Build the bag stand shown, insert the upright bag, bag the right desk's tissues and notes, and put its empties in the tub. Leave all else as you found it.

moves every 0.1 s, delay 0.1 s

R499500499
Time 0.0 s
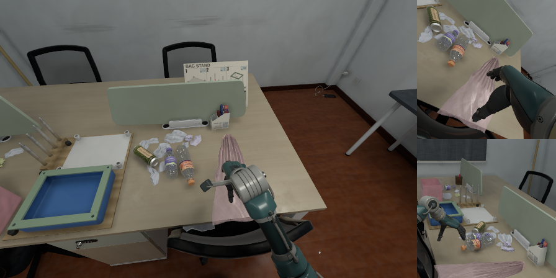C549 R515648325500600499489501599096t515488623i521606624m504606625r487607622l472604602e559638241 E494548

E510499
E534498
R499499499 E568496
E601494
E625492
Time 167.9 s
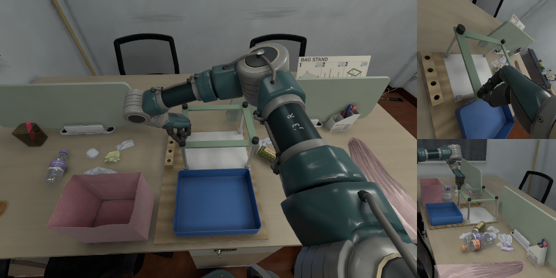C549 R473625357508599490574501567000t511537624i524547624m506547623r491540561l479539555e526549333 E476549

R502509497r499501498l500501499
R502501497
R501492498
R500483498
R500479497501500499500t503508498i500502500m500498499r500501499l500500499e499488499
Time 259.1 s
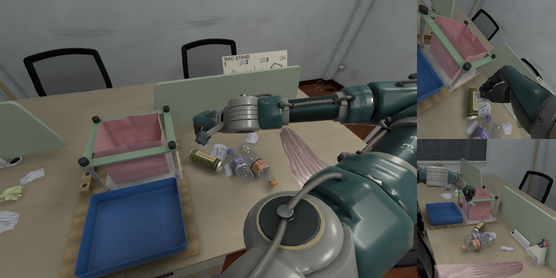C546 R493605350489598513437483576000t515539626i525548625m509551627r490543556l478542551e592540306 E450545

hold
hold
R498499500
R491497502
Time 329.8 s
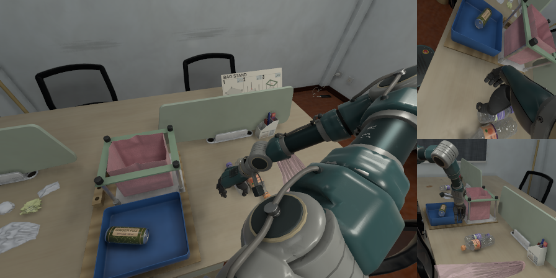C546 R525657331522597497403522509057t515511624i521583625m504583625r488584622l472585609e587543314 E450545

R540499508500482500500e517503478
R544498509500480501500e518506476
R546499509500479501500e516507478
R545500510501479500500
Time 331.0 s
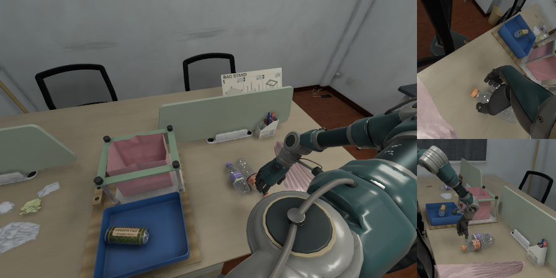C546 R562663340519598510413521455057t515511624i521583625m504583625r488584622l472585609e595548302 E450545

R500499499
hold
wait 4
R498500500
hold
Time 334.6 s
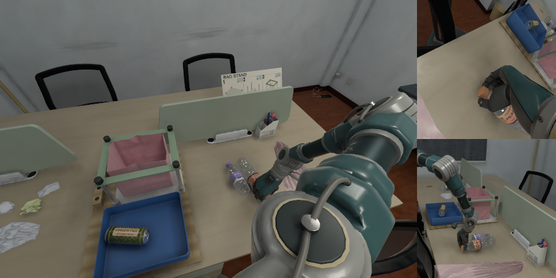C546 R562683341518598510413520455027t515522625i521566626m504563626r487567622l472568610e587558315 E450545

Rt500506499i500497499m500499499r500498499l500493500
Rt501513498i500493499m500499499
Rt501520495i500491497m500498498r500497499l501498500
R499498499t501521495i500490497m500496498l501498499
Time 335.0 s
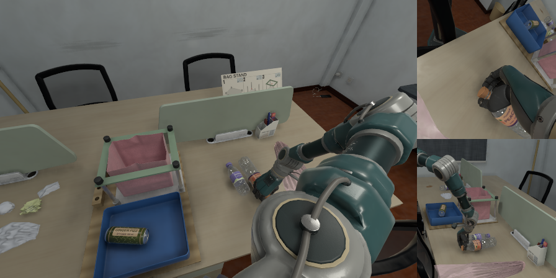C546 R562683341518598510413520455025t516523625i521565626m504561625r487565621l472561610e587558315 E450545

R499492499i499488497m500495498
R499484498
R499474498t500519495l500499500
R500468499l499500500
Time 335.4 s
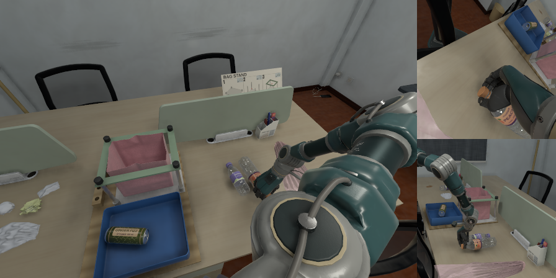C546 R562679340518598510413521455024t516525625i521565626m504562625r487564621l473560609e589557313 E450545

R500465499
R500466499
R499470500
R499475500
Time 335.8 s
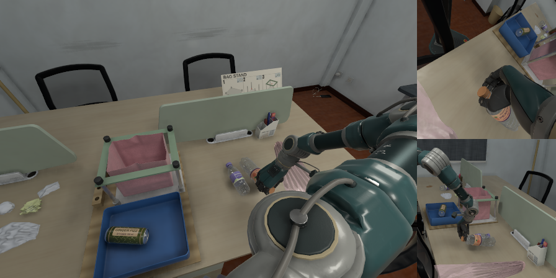C546 R562665340518598510413521455023t514525624i521565626m504562625r487564621l472560609e594550305 E450545

R499482500
R499489499
R499495499
hold
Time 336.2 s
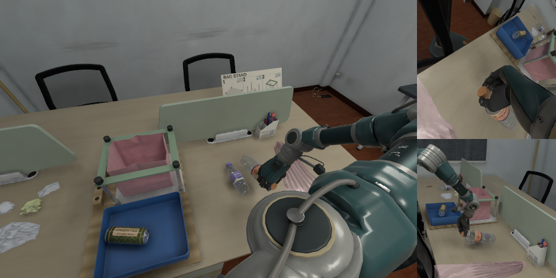C546 R562659340518598510413520455023t514525624i521565626m504562625r487564621l472560609e596547300 E450545

hold
R499499499
hold
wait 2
R490498498501502500500
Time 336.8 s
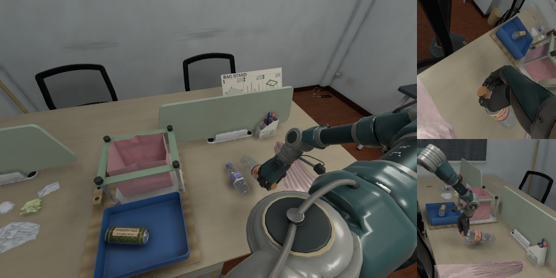C546 R562658340518598509413520455023t514525624i521565626m504562625r487564621l472560609e596547300 E450545

R480495496501506499500t503518495i500487496r500499500l501499500
R466491493501510499500
R456489491501513499500
R448487489502515499500
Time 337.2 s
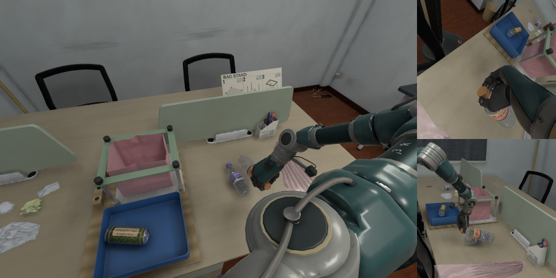C546 R553656339520598509409522464023t515525624i521565626m504562625r487563621l473560609e596545301 E450545

R445487488502517499500
R446488487502517499500
R449490487501517499500e483492522
R451491486501516499500e482497523
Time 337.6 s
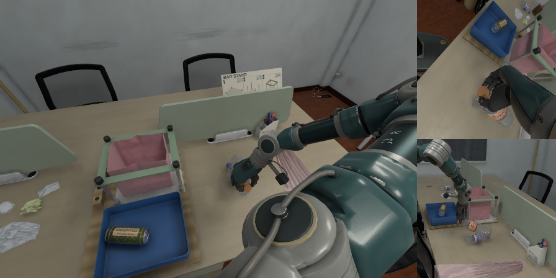C546 R532651334524597507404525486023t515525624i521565626m504562625r487563621l473559609e592540306 E450545

R452493485501515499500
R452494484501515499500
R450495482501517499500
R447496480502518499500t503515496i499488496
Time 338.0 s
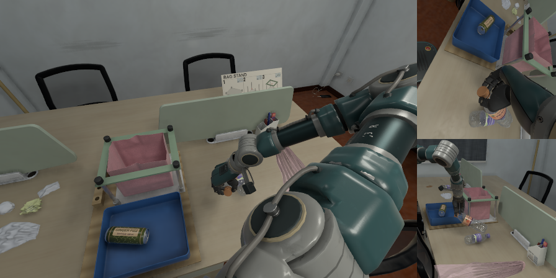C546 R513649329527596502404527506023t515525624i521565626m504561625r487563621l473559609e586542315 E450545

R445498479502519499500t503513497i499489496m501496499
R445499478502519499500t503516496i499488496
R446501476502519499500t502518496i499488496
R448502474502519499500r500499500
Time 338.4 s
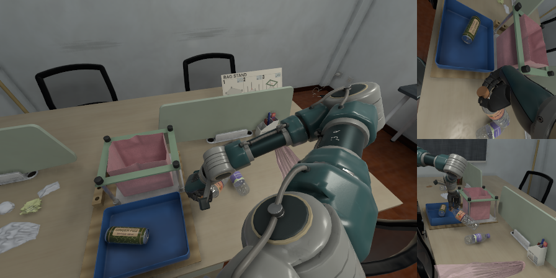C546 R491648320529596497409528531023t516524624i521564626m504561626r487563621l473559609e576558326 E450545

R448504473502519498500m500496498
R449505472502518498500t502518495e433548520
R449506471502518498500e428545513
R450506471502518498500e427541505
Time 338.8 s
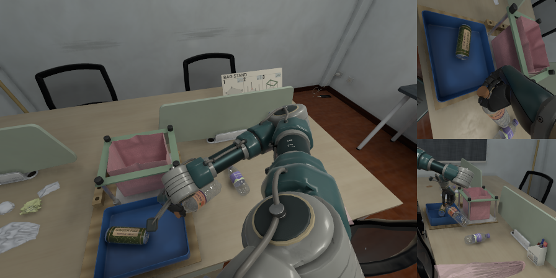C546 R470650309530595492421529554023t515525625i521564626m504561625r487562621l473559609e552578337 E450545

R450507471502518498500e426535498
R450507471502517499500e427528492
R450507471502517499500e429524486
R450506471502518498500
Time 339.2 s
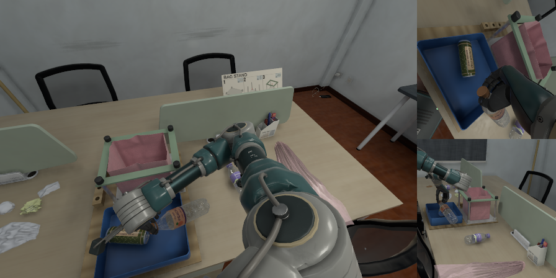C546 R450653298529595487438529573023t515525625i521565626m504561625r487562621l473559609e522593337 E450545

R451506471502518498500
R451506471502518499500
R451506471502517499500e444511468
R454507473501516499500e444496472
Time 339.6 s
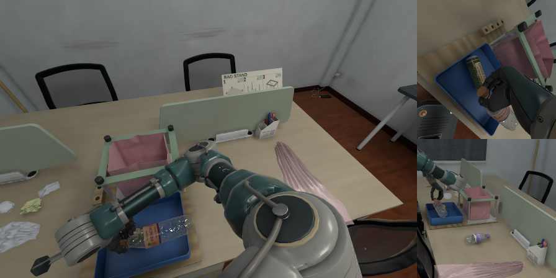C546 R430656287528594482459528587023t515525625i521565626m504561625r487562621l473559609e496602327 E450545

R460509477501514499500e450486477
R469514482501511499500e462487481
R481524489501507500500e478498483
R491532494
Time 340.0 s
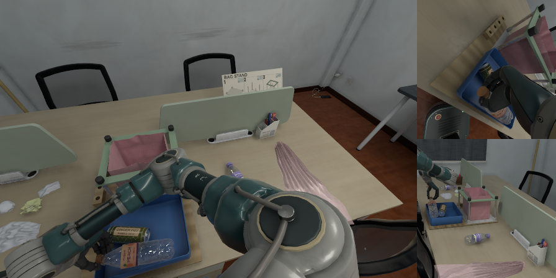C546 R415660279526594479476528593023t514525624i521564625m504562625r487562621l473559609e476600317 E450545

R498535497
R500532498
R501526499500501500500
R501519499
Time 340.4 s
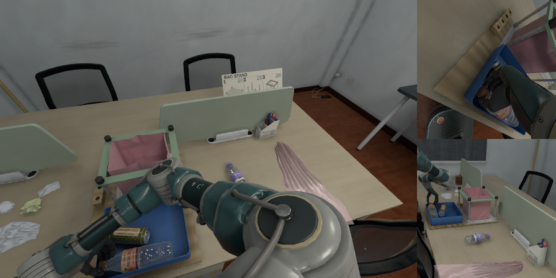C546 R414674278526594479477527593023t514525624i521564625m504561625r487564621l473559609e474604312 E450545

R501514499
R500511499t502512498i500492498m500497500
Rt500503500i500498500m500499500r500499500
R499503498t500499500i500501500m500501500r500501500l500501500
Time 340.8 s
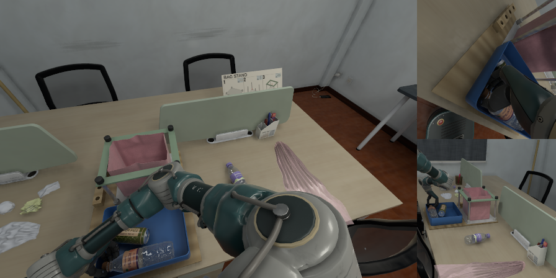C546 R414679278526594479478527594024t515524625i520564626m504561625r487564621l473559609e474606310 E450545

Ri500502500m500502500r500502500l500502500
Rt500499500i500503500m500503500r500503500l500503500
Rt500498500i501503500m500503500r500503500l500503500
Rt500494500i501508500m500509500r500507500l500509500
Rt500495499i501510499m500510500r500507500l500511501
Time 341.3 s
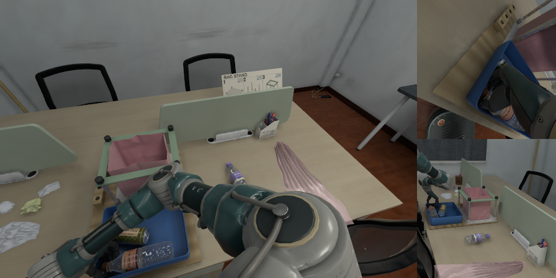C546 R414679278525594479478527594030t514521625i520567626m504565625r487567621l473563609e474607309 E450545

Rt501499499i501509499r500506500l500511500
Ri501506500l500507500
Rt501502500i501503500
hold
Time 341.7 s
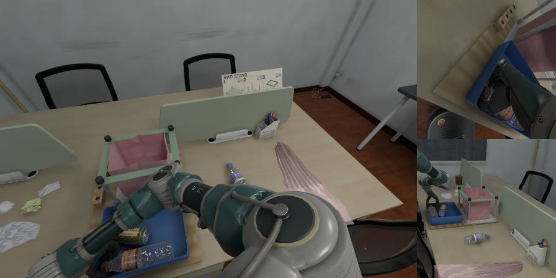C546 R414680278526594479478527594041t515520624i521577625m504574625r487574621l473576609e475607309 E450545

Ri500503500
Rt500504500i500499500m500499500
Rt500508499i500496500m500497499
Rt501512498i500493499m500496499
Rt500497500i500497500m500501500
hold
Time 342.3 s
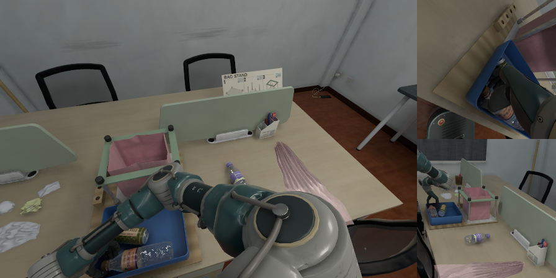C546 R414679278526594479478527594031t516527623i521574625m504572625r487574621l473576609e475607309 E450545

R501500498t499491502i500500501
Rt500496501i500500501
hold
R501500499
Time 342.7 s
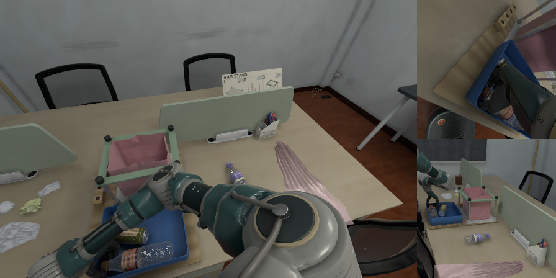C546 R414680278526594479478527594039t515520625i521574626m504574625r487574621l473576609e475607309 E450545

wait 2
R499494500
R497486502e496491505
R495476503
R495471504
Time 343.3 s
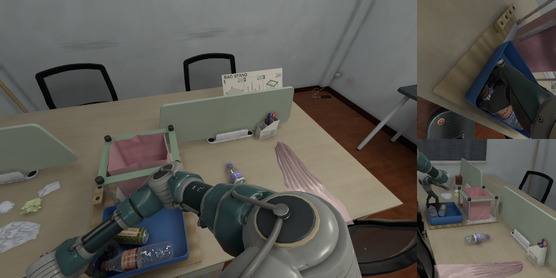C546 R414677278526594479478527594039t515520625i521574626m504574625r487574621l473576609e474606310 E450545

R498466502
R502463502500499500500
R514467503499495501500t500494499i500506499m500506500r500506500l499506500
R528476506499491501500t500489499i500511499m500511500r500511500l500511500e521488526
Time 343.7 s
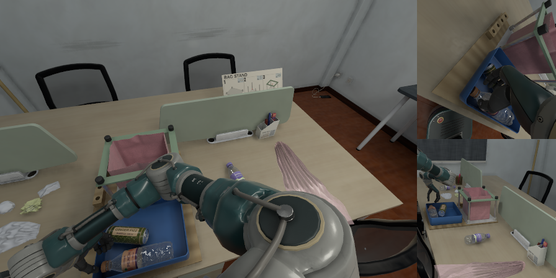C546 R413664280526594479477527593039t515520625i521574626m504574625r487574621l473576609e474600314 E450545

R543488511499487501500t500484500i500516500m500516500r500516500l500512500e533489532
R551496513499484501500t500482500i500518500m500517500r500517500l501512498
R555500514498482501500t500485500i500515500m500515500r500515500l500510497
R556500514498482501500l499509496
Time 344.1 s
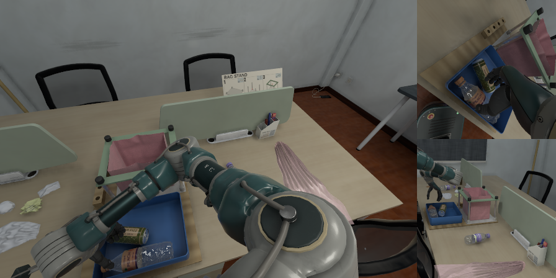C546 R428658284527595482461528588071t515504624i521590626m504590625r487591622l473590609e486596326 E450545

R556500514499482501500
R556501514499483501500e560483523
R556501514498483501500e564479519
R555500515498482501500e569476515
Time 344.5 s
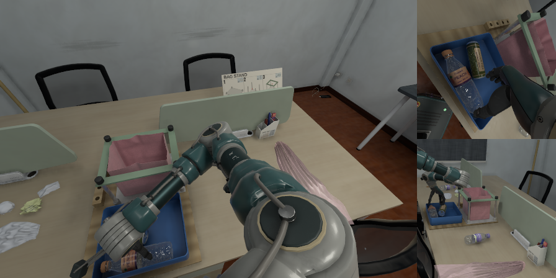C546 R450658290529595487440528575089t515495624i521599625m504599625r487600622l473596607e509592337 E450545

R555500516498482502500e574473508
R554500519499482502500
R553500522499482502500
R552500525498481501500
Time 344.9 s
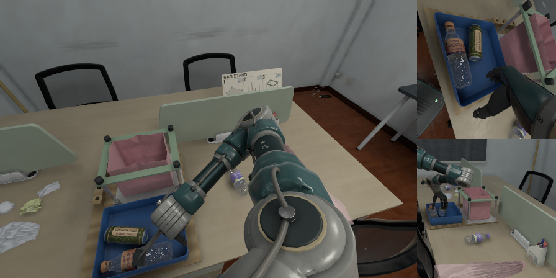C546 R472658298529595492423528556089t515495624i521599625m504599625r487600622l473596607e538581340 E450545

R550500528498481501500
R547500532498482502500
R545500536498482502500
R543500538498481502500
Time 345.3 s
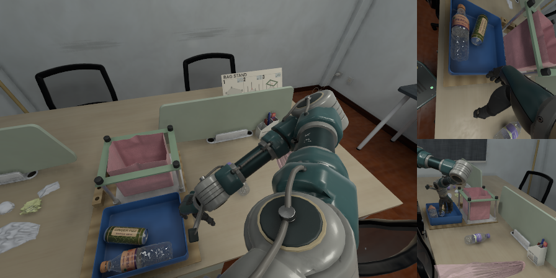C546 R492658309529596497410528533089t515495624i521599625m504599625r487600622l473596607e568565332 E450545

R538500540499482502500
R533500540499483502500
R529500540499485501500
R527500540499485501500e503485495
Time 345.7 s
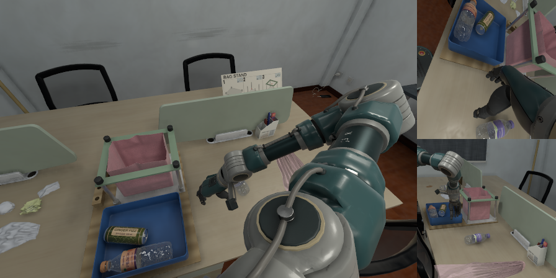C546 R508659326526596501404526509089t515495624i521599625m504599625r487600622l473596607e582554321 E450545

R525500540500486501500e501491498
R526500541499485501500
R526499543499484502500
R526500543499484502500
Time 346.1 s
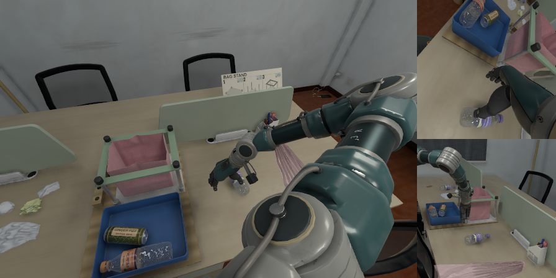C546 R519659343524597504404525490089t515495624i521599625m504599625r487600622l473596607e584550319 E450545

R525503541499484502500
R520507534499487501500
R515511526499490501500
R509513514500494500500
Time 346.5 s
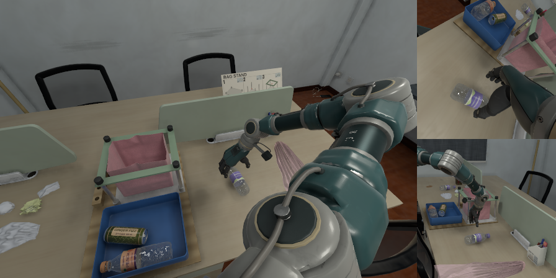C546 R529660360520598507407521470089t515495624i521599625m504599625r487600622l473596607e581554321 E450545

R505512505
R502507500
hold
hold
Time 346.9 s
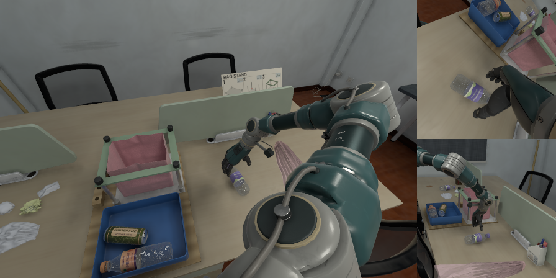C546 R532665364519598508409521465089t515495624i521599625m504599625r487600622l473596607e579557324 E450545

R500508498
R499518498
R499527497
R498530498
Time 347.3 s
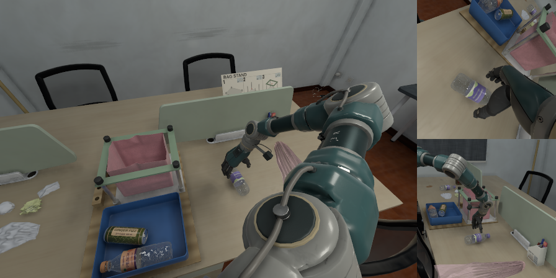C546 R532670364519598508409521465089t515495624i521599625m504599625r487600622l473596607e577558325 E450545

R499528498
R499522498500500500500
R500517498
R500515498
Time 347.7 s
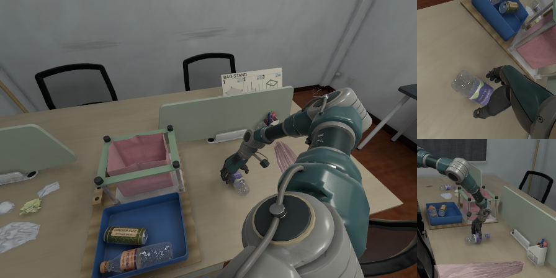C546 R531680363519598507409521465089t515495624i521599625m504599625r487600622l473596607e572564329 E450545

R500509498
R500503499
hold
R500499498t500504500i500497500m500497500r500497500l500496502
Rt500507500i500495500m500495500r500495500l500495502
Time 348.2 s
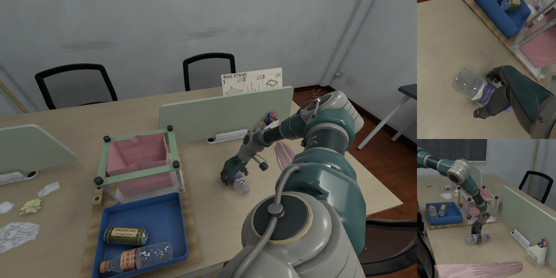C546 R531684363519598508409521465089t515495624i521599625m504599625r487600622l473596607e570566330 E450545

Ri500495500m500495500r500495500l500495502
Rt500506500i500495500m500495500r500495500l500496501
Rt500506500i500495500m500495500r500495500l500494501
Rt500506500i500495500m500495500r500495500
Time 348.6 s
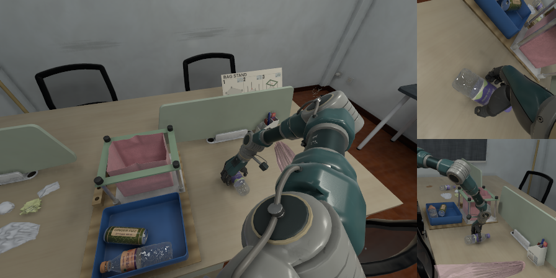C546 R532684363519598508409521465077t515502624i521593625m504594625r487594622l473590609e570566330 E450545

Rt500506500i500495500m500495500r500495500l500495500
Rt500505500i500495500m500495500r500495500l500496500
Rt500505500i500495500m500495500r500495500l500496500
Rt500505500i500495500m500495500r500495500l499496500
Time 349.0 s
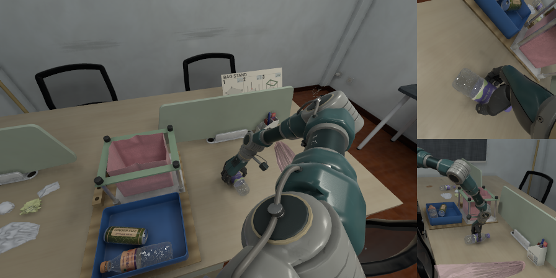C546 R532684363519598508409521465063t515509624i521587625m504587625r487588621l473583609e570566330 E450545

Rt500504500i500495500m500495500r500495500
Rt500499500i500499500m500495500r500495500l500496500
Rt500503500i500499500m500499500r500495500l500501500
Rt500511500i500496500r500497500
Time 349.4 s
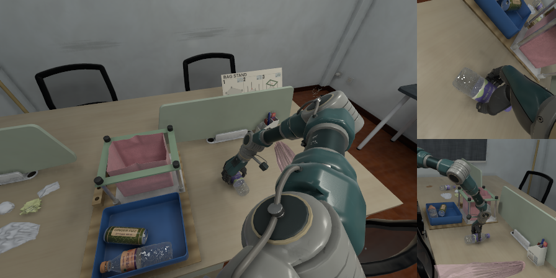C546 R532684363519598508409521465057t516511624i521583625m504582625r487582622l472578609e570566330 E450545

Rt500519498i500492499m500499499r500499500
Rt500519497i500492499m500497499
R500498499t500518497i500490499m500494499r501498500l500499500
R500492499i500489499l500498500
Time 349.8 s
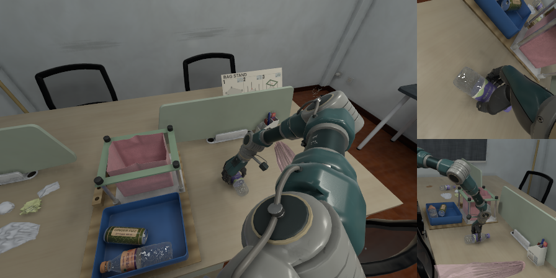C546 R532684363519598508409521465053t516514624i521582625m504583625r487582622l472580609e570566330 E450545

R500484499
R500474498
R500467498
R499464499
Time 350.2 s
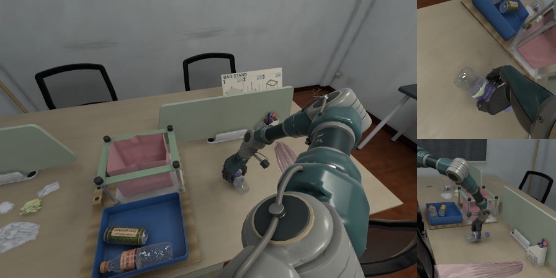C546 R532678363519598508409521465052t516515624i521582625m504582625r488582622l473578609e573563328 E450545

R499465499
R500470499
R500475499
R500482499
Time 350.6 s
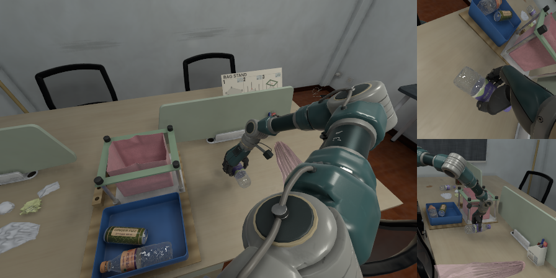C546 R531665363519598508409521465052t516515624i521582625m504582625r488582622l473578609e578556324 E450545

R499488499
hold
hold
hold
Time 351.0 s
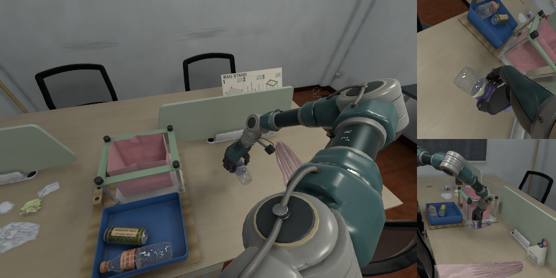C546 R531660363519598508409521465052t516515624i521582625m504582625r488582622l473578609e580554322 E450545

R496499495500503500500
R492499490500506500500
R487499483501511501500
R483499479502515502500e507495493
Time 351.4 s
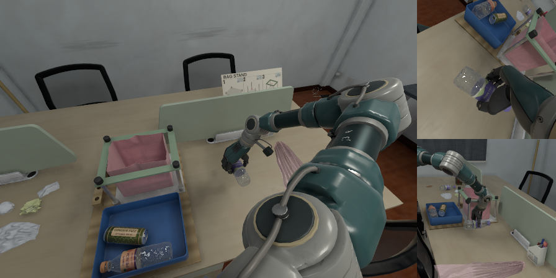C546 R529660361520598506407521470052t516515624i521582625m504582625r488582622l473578609e581554322 E450545

R480499475502518502500e508495492
R478498474501519502500
R478499473501520503500
R478500473501520503500
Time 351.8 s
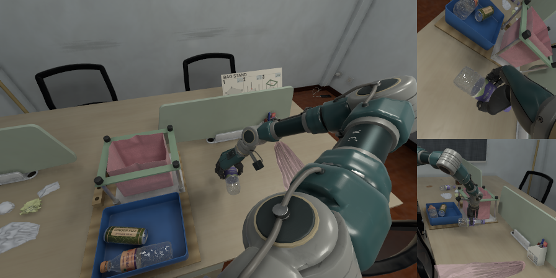C546 R521660352519598504402519494052t516515624i521582625m504582625r488582622l472578609e583552319 E450545

R479499475501518502500
R481499477501516502500
R483499479501515502500
R482499478501515502500
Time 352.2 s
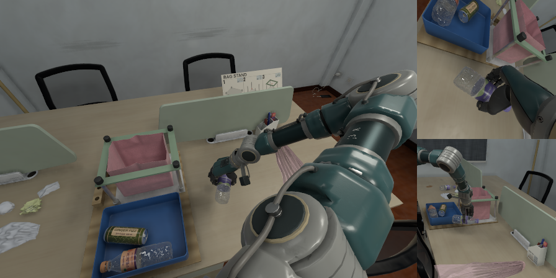C546 R514660343517599501403516519052t516515624i521582625m504582625r488582622l473578609e583549319 E450545

R482499478501515502500
R481500477501516502500
R479500476501518502500
R476500476501520502500
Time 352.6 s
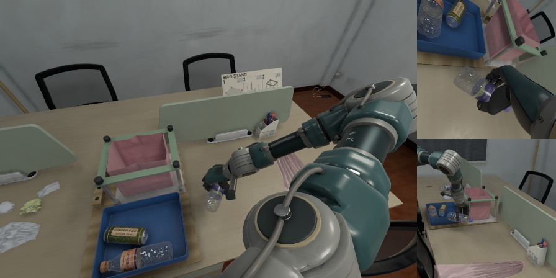C546 R506660334514599499409513539052t516515624i521582625m504582625r488582622l473578609e583553319 E450545

R474500477502521502500
R473499480502521502500
R472499481502520503500
R471499483501520503500
